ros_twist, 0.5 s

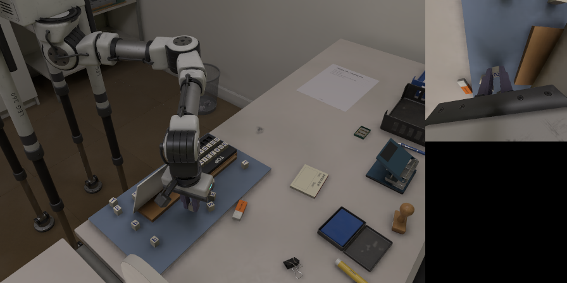R 787 -106 797, -3 13 -99, -97 -25 0, 15. Camera 1153 -535 1494, -44 62 -65, 81 58 1

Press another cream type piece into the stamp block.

twist: {linear: {x: -0.015, y: 0.207, z: 0.114}, angular: {x: 0.00, y: 0.00, z: -0.30}}
gripper: {position: 0.000}
